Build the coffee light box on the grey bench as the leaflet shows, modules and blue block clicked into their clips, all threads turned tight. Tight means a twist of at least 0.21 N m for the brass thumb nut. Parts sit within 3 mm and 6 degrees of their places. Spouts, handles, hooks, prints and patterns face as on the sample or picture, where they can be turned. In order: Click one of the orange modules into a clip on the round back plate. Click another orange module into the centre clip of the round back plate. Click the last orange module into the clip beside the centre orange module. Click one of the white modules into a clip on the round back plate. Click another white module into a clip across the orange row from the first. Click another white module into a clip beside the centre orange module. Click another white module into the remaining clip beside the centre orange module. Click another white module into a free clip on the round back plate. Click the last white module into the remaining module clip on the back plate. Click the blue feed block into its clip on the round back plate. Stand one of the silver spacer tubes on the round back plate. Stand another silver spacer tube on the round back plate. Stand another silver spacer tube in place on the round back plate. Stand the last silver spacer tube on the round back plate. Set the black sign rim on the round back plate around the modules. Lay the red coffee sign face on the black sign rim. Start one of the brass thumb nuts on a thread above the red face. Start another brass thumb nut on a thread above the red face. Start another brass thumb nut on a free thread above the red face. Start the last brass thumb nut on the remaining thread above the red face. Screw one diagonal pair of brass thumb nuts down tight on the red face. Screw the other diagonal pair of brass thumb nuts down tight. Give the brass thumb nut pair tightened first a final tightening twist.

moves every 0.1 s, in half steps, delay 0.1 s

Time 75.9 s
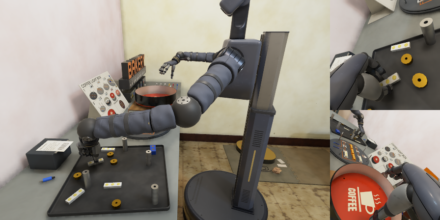C522 R507577613472590466443456431096t515488623i521606624m504606625r487607622l472604602e607545628 L431620405499600501550501414004t515467624i516439625m506456572r490460563l479461557e517557379

L512402517500496500500m500500497r500500497
L523402536500490500500m500500497r500500497l500500498
L539430564500482500500m500500497r500500497l500500498
L553466588500474500500
L561488600501470498500m500500497r499499498l500499498
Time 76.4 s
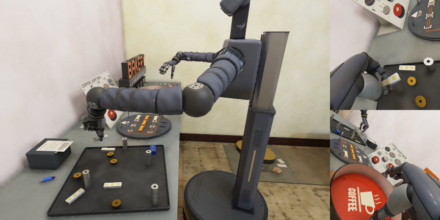C522 R507576613472590466443456431096t515488623i521606624m504606625r487607622l472604602e607545628 L437598416499600500559501419005t515467624i516439625m506456567r491460559l479460553e523545371

L561496603503470500500
L561502603503470500500m500500497r500499499l500499499
L561500603503470500500
L561500603501470498500m500499498r500499499l500499499e476524517
L560500601501468498500e465542528
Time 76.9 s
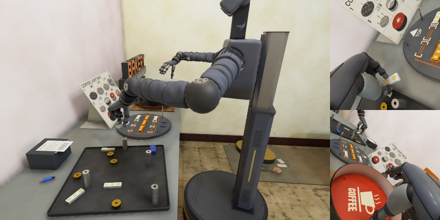C522 R507576613472590466443456431096t515488623i521606624m504606625r487607622l472604602e607545628 L455597445499600501579502439005t515467624i516439625m507456563r490459557l479459551e527541368

L560500601500468500500e457568545
L560500601500468500500t502488497r500499499e449584561
L558498600500470500500
L558500600500470500500
L560502601500468500500
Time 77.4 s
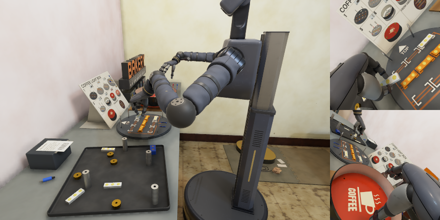C522 R507576613472590467443456431096t515488623i521606624m504606625r487607622l472604602e607545628 L471597473498600501594502465005t516467624i516439625m507455562r490458556l478458551e514559382

L560510599500470500500
L549538580498476499500
L538568558498482499500e500552574
L522580530e515536530
L507576508500498500500e521524499
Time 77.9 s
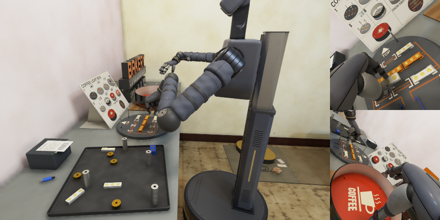C522 R507577613472590466443456431096t515488623i521606624m504606625r487607622l472604602e607545628 L484607495498600500599502487005t516467625i516439625m507455562r490458556l478458551e505580412

L500558497e519514489
L500536497
L500516500500500500500
hold
hold
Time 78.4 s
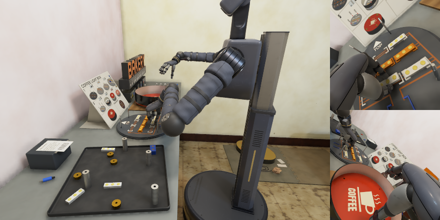C522 R507576613472590466443456431096t515488623i521606624m504606625r487607622l472604602e607545628 L484619495498600500599502488005t516467625i516439625m507455562r490458556l478458551e509584411

hold
L502504497
L504508495500498500500
L504510498
L503508500
L500506500
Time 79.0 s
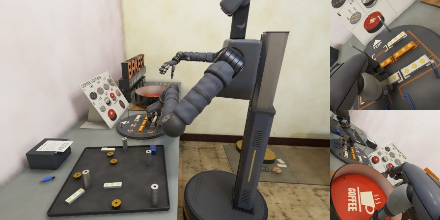C522 R507576613472590466443456431096t515488623i521606624m504606625r487607622l472604602e607545628 L485620494498600500599502488005t516467624i516439625m507455562r490458556l478458551e510584411

Lt501492498i501508498r500499500
Lt500497499i500503499
Lt500501500i500499500r500501500
Lt500502500i500498500r500501500
L500498500t500503500i500497500
L500492500t500503500i500497500
L500486500t499494500i500504500m500502512r500502510l501503509
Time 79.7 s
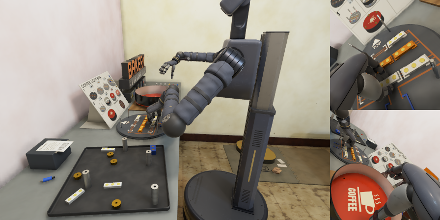C522 R507576613472590466443456431096t515488623i521606624m504606625r487607622l472604602e607545628 L485621494498600500599502488009t516469625i516436625m507455562r490458556l478458551e510585411

L500486500t500494500i500504500
L500488500t500494500i500505500
Lt500494500i500505500
hold
Lt500495500i501505500
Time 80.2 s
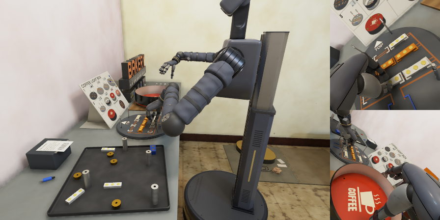C522 R507576613472590466443456431096t515488623i521606624m504606625r487607622l472604602e607545628 L485618494498600500599502488000t515463625i516440626m507457574r491460566l479461560e509584411

Lt500495500i501505500
Li501505500
L500506500t500499499
L500512500500502500500t500493498i500506498m500500499r499499499l500499499
L500516500t500494498m500500497r500500497l500500498
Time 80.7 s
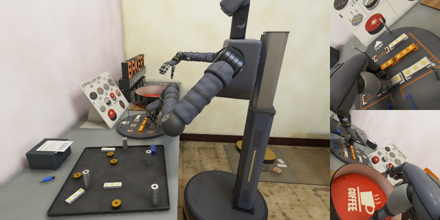C522 R507576613472590466443456431096t515488623i521606624m504606625r487607622l472604602e607545628 L485618495498600500599502488000t515458625i517446626m507457574r491460566l479461560e509584411

L500522497t501491497i501507497r500500497l500500498
L500528497t501490497i501508497m500500497r500500497l500500497
L497532498m500500497
L497534498m500500497r500499498
Lr500499498l500499498
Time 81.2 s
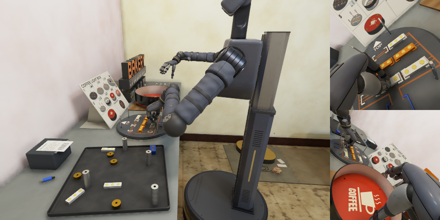C522 R508576613472590466443456431096t515488623i521606624m504606625r487607622l472604602e607545628 L485619495497600501599503488000t514458625i516445626m507457570r490460562l479461556e510584411

hold
hold
L498522496t502491497m500499499
L498504496t502497498i501503498m500499501r500500501l501500501
L498472496t501508500i499494500m500500502r500501503l501501503e486486502
L497432495500498500500t501516500i499487500m500499504r500502504l500501504
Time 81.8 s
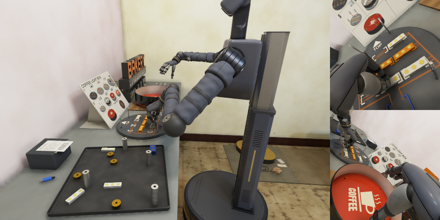C522 R507577613472590466443456431096t515488623i521606624m504606625r487607622l472604602e607545628 L485619495498600500599502487000t514458625i516445626m507456568r490459560l479460554e510585411

L493406479502492501500t500516500i499487500l500501504
L487406459500484500500m500500502r500500502l500500502
L472436429498470499500m500500502l500500501
L461468405500460500500r500499501e508470445
L458490392500456500500m499500501r500499501e519470431
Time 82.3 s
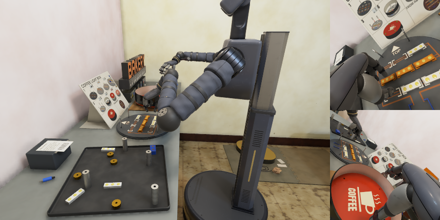C522 R507576613472590466443456431096t515488623i521606624m504606625r487607622l472604602e607545628 L481598486498600500600502501015t515474624i515432625m507456573r490460565l479461559e505578409

L459496391500454500500m499501501e526472432
L462500390498454499500m500501501
L463500392498454499500
L465500390499452502500
L469500388499452502500
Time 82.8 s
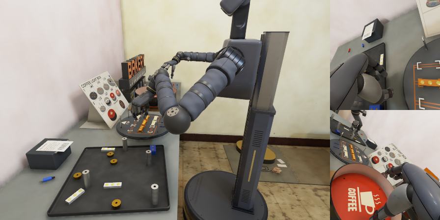C522 R507576613472590466443456431096t515488623i521606624m504606625r487607622l472604602e607545628 L470597455499600500590501543016t515475624i515432625m506456574r490460566l478461559e513570390

L472500388500454500500e531460448
L472500388500454500500e529458454
L474500388497452500500e527458460
L477500387498452499500
L480500387500452500500
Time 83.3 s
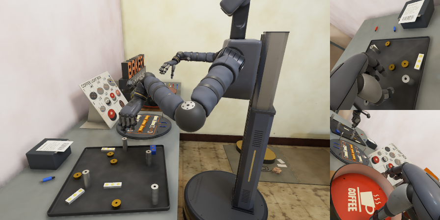C522 R507576613472590466443456431096t515488623i521606624m504606625r487607622l472604602e607545628 L462597424499600499562502579016t515475624i515432625m506456574r490460566l478461559e521559377

L483500387499450502500
L484500385497450500500
L487502385498452499500
L489512389500454500500
L491526399500456500500
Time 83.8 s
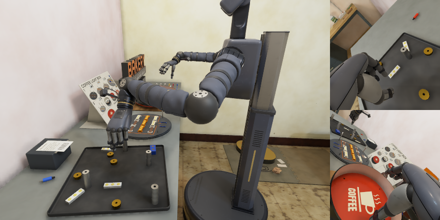C522 R507576613472590466443456431096t515488623i521606624m504606625r487607622l472604602e607545628 L458597395500600498523502597016t515475624i515432625m506456574r490460566l478461559e527549370

L495550429499468502500
L497568462499484502500e498520506
L498558486
L498536499
L502518501
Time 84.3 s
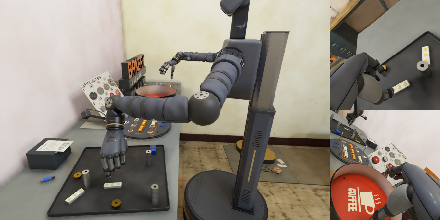C522 R507576613472590466443456431096t515488623i521606624m504606625r487607622l472604602e607545628 L456610375500600499494501600016t515475624i515432625m506456574r490460566l478461559e528551369

hold
hold
hold
L500516503500498500500
L499534504
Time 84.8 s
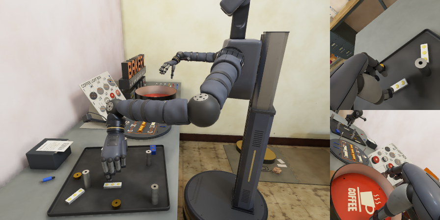C522 R507576613472590466443456431096t515488623i521606624m504606625r487607622l472604602e607545628 L456612375500600498494502600016t515475624i515432625m506456574r490460566l478461559e528552370

L499540504
L499538502
L499532502
L500524500t500496500i500503500
L502514501i500504500
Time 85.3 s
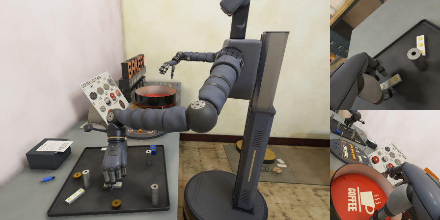C522 R507576613472590466443456431096t515488623i521606624m504606625r487607622l472604602e607545628 L456622376500600498493502600016t515475624i515432625m506456574r490460566l478461559e528558372

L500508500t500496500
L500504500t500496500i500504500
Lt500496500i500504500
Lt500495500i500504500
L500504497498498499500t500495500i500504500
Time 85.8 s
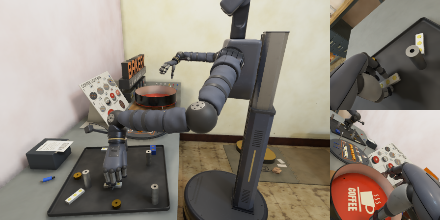C522 R507576613472590466443456431096t515488623i521606624m504606625r487607622l472604602e607545628 L456623376499600499494501600008t515471625i516438625m506456574r490460566l478461559e528559373

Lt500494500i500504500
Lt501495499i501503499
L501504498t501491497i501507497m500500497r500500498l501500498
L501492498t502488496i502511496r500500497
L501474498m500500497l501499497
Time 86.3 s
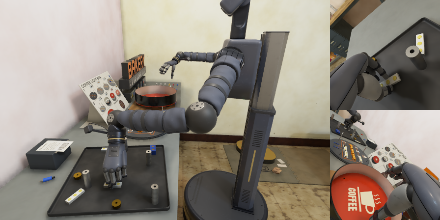C522 R507577613472590466443456431096t515488623i521606624m504606625r487607622l472604602e607545628 L456623376500600498493502600005t515468625i516440625m507456573r490460565l479461558e528559373

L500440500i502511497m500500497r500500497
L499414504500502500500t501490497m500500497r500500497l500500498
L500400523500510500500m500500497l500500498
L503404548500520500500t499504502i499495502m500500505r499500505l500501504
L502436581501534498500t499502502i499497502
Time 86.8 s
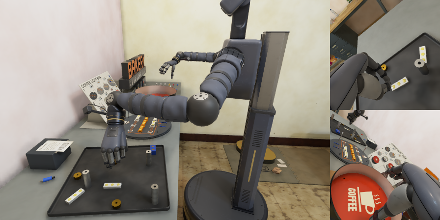C522 R507576613472590466443456431096t515488623i521606624m504606625r487607622l472604602e607545628 L456603380499600498498502600000t516460622i517448623m507456568r491460561l479460555e528552370

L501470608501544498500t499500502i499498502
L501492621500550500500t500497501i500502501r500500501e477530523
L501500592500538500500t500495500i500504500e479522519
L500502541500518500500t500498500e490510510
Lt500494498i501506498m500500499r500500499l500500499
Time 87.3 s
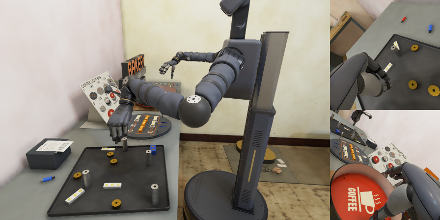C522 R507577613472590466443456431096t515488623i521606624m504606625r487607622l472604602e607545628 L456597405499600498534503594000t515460625i516446626m507456574r490460566l479461560e523555374

Lt501490496i502510496m500500497r500500497l500500498
Lt501489496i502510496l501500497
Lt500495499i500504499m500500497r500500497
L501500496500498500500t500497499i500502499
L500500484500494500500t500504500i499496500m500501500r500499500l500499500
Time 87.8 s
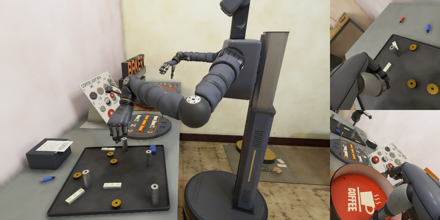C522 R507576613472590466443456431096t515488623i521606624m504606625r487607622l472604602e607545628 L456597405499600498534502594000t515458624i516447626m507456571r490460563l479461557e523555374

L499500463500486500500t500513500i499488500m500500503r500500502l500500502
L499500438500476500500t500516500i499485500m500500504l500500503
L497502413500468500500i499488500m500500502r500500502l500500502
L497510395500460500500m500500501r500500502l500500501
L498528399500462500500
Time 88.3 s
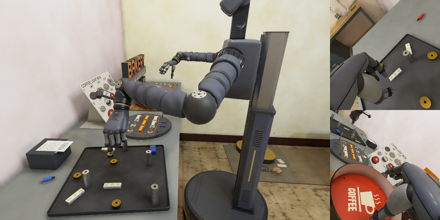C522 R507576613472590466443456431096t515488623i521606624m504606625r487607622l472604602e607545628 L456597389500600498514502599015t515474624i515432625m507457574r490460565l479461559e526550371

L499556430500474500500
L500568462500486500500
L500556487500494500500
L501534498
L500514500
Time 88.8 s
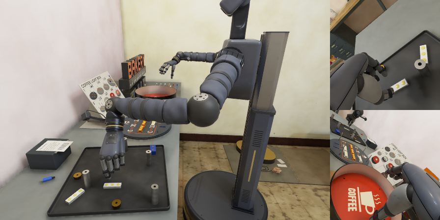C522 R507576613472590466443456431096t515488623i521606624m504606625r487607622l472604602e607545628 L456611375501600499496501600016t515475624i515431625m507456574r490460566l479461559e528552370

hold
hold
L500516503
L500534503
L502540501
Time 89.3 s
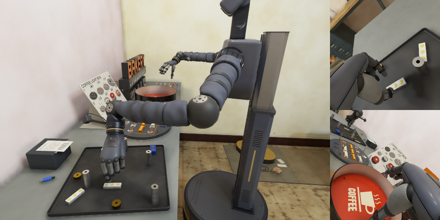C522 R507576613472590466443456431096t515488623i521606624m504606625r487607622l472604602e607545628 L456615375500600498496502600016t515475624i515431625m507456574r490460566l479461559e528554370

L503538500499500502500
L502532501
L500522500t501496500i500503500
L500514500t500495500i500504500
L500510500t500495500
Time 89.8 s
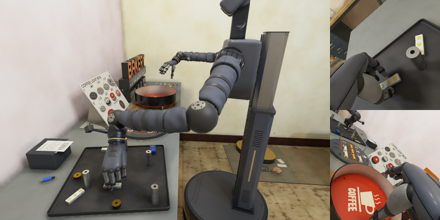C522 R507576613472590466443456431096t515488623i521606624m504606625r487607622l472604602e607545628 L456623375500600498496502600014t515473624i515433625m507456574r490460566l479461559e528558372

Lt500496500i500504500
Lt500496500i500504500
Lt500495500i500504500
Lt500495500i500504500
L501504498t501494500i501504500
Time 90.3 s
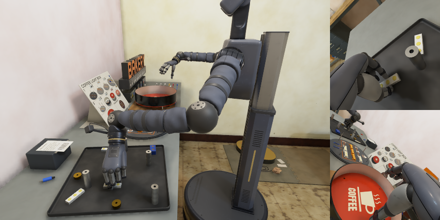C522 R507576613472590466443456431096t515488623i521606624m504606625r487607622l472604602e607545628 L456623376499600498496502600008t514470625i515438626m507456574r490460566l479461559e528559372

L501492498t501496499i501503499
L501474498t501492497i501507497m500500498r500500498l500500499e499478492
L500442500t501489496i502512496m500500497r500500497l501500497
L501412506500502500500t501489496m500500497r500500497
L501400524500510500500t501489497m500500497r500500497l501499497
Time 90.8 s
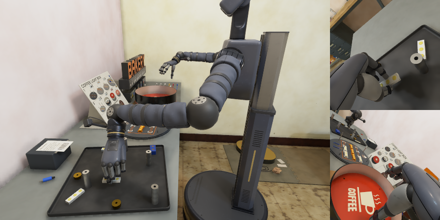C522 R507576613472590466443456431096t515488623i521606624m504606625r487607622l472604602e607546628 L456615376500600498496502600005t515468624i516440625m507456572r490460564l479461557e528554371

L501404550500520500500m500500497r500500497
L502436581501534498500m500500497r500500497l500500498
L502470607501544498500m500500497r500500497l500500498
L501492621500548500500
L500500622500550500500m500500497r500499497l500499498
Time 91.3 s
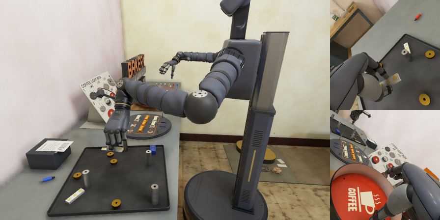C522 R507576613472590467443456431096t515488623i521606624m504606625r487607622l472604602e607545628 L456597396499600498525502597005t515468624i516440625m507456567r490460559l479460554e526550370

L501502621500550500500
L503500622500548500500m500500497l500499498e466538539
L503500622501548498500
L501500621503550500500m500499498r499499499l500499499
L501502621502550501500
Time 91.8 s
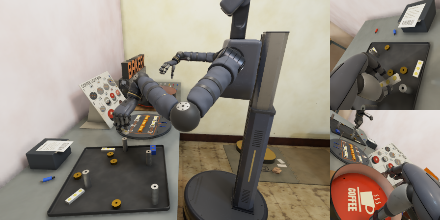C522 R507576613472590467443456430096t515488623i521606624m504606625r487607622l472604602e607545628 L457597430499600498567502574005t515468624i516440625m507456564r490459557l478459551e517562381

L504500621500550500500
L504500621500550500500r500498499
L501500621502548501500e463518560
L501500621503548500500
L501500621501550498500
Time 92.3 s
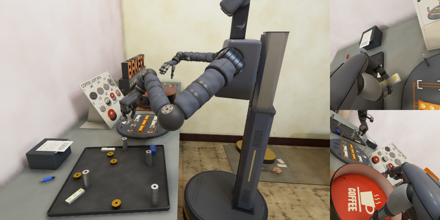C522 R507576613472590467443456431096t515488623i521606624m504606625r487607622l472604602e607545628 L457597464498600499594502535006t515468624i516440625m507455563r490457556l478458551e507570397

L502502619500550500500
L503506618502548501500
L502534601503540500500
L500566577503532500500e501520534
L500582541502518501500e513522510
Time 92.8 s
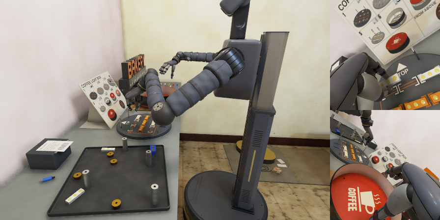C522 R507577613472590466443456431096t515488623i521606624m504606625r487607622l472604602e607545628 L457602495499600500600501493006t515468624i516440625m507455563r490457556l478458551e500575416

L500580510
L501562496
L501540496
L500518497
hold
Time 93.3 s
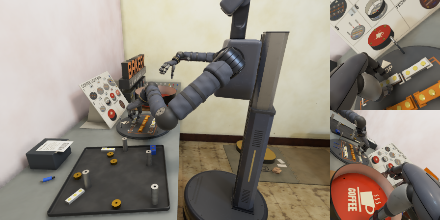C522 R507576613472590466443456431096t515488623i521606624m504606625r487607622l472604602e607545628 L457618498498600500599502488006t515468624i516440625m507455563r490457556l478458551e503580417

L500500500
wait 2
L501502498500496500500t503489497
L502504497500492500500
L501506498500492500500
L501508498t499496499i500503499
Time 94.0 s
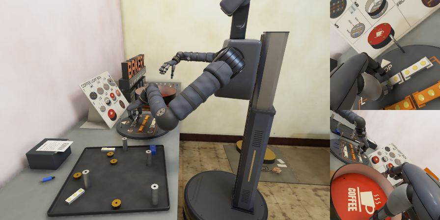C522 R507576613472590466443456431096t515488623i521606624m504606625r487607622l472604602e607545628 L457619498498600500600502491000t517462623i517446624m507455563r490457556l478458551e504581417

L500510497m500500501r500500501
L500514497t499497499i500503499
Lt500496499i501504499
L501516498t500497499
Lt500501500i499500500m500500502r500501501l500501501
L501514498t499508502i499492502m500503504r500502506l501502505
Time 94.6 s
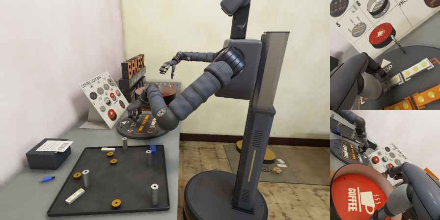C522 R507576613472590466443456431096t515488623i521606624m504606625r487607622l472604602e607545628 L457619498497600501600503492000t517459622i517448623m507455564r490457557l478458551e504581418

Lt499513502i498487502m500503507r500504506l500501505
L501512496t499515503i498485503m499500508r500501507l500501504
L501506496t499516503m499499506
L502498497t498506503i500504500r500499503l501501504
L503494500t499500502
